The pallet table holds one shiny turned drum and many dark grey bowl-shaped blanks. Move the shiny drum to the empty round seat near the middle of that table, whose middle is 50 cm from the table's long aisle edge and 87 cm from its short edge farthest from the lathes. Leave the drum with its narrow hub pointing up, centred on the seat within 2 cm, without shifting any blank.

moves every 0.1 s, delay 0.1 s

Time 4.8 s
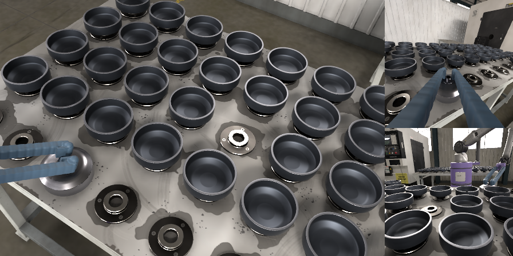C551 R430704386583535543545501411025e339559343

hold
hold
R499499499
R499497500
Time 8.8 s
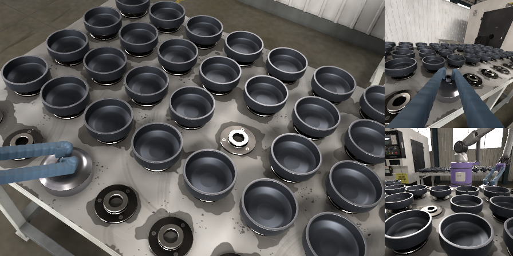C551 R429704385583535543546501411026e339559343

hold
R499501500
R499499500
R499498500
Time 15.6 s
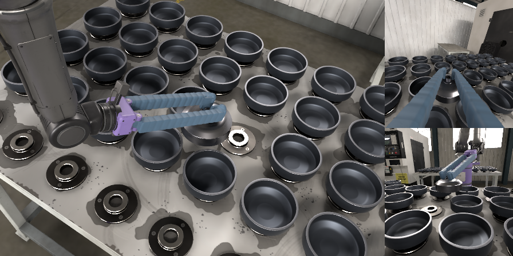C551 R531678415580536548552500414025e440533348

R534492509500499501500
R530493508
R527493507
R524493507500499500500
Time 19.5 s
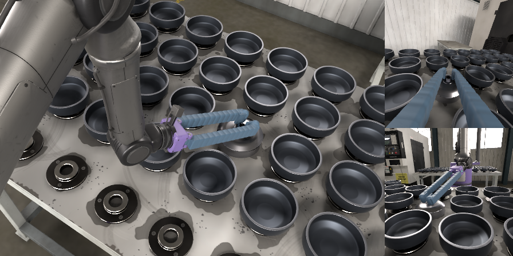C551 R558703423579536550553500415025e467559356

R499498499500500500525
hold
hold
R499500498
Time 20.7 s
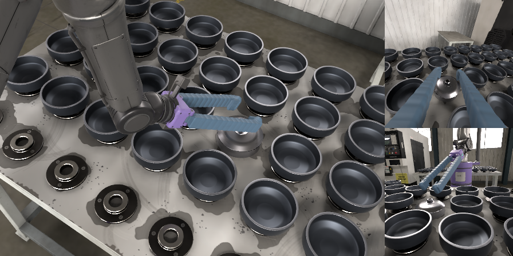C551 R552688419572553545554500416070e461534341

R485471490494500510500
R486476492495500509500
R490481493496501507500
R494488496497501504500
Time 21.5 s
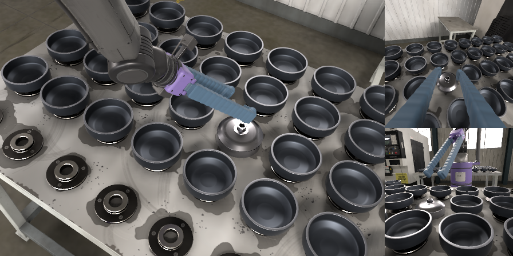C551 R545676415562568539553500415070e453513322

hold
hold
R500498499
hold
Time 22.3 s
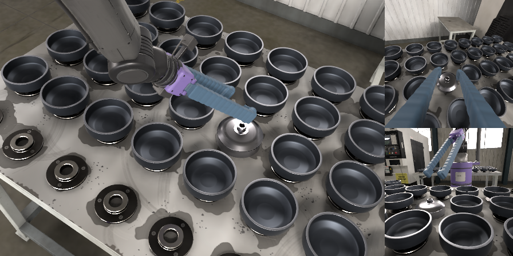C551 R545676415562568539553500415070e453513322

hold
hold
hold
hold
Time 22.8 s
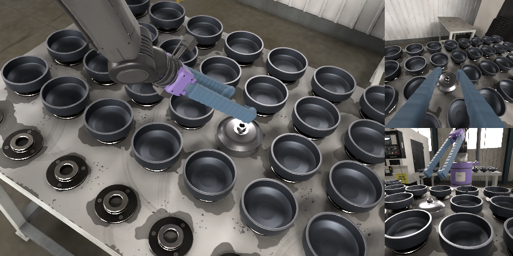C551 R545676415562568539553500415070e453513322

done
